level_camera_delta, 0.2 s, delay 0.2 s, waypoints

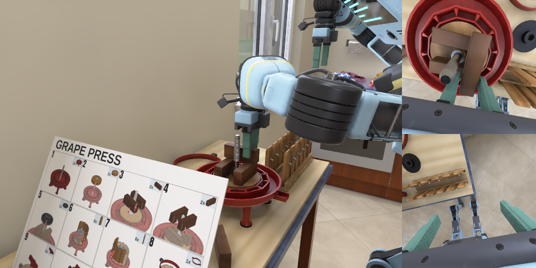R 434 89 1084, 0 100 0, 57 0 82, 110. L 135 298 756, 0 100 0, 56 0 83, 33. Base. Camera 1264, 0 31 95, 100 1 0

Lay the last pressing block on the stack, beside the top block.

R500500500 L500463492500500500500 B500500500
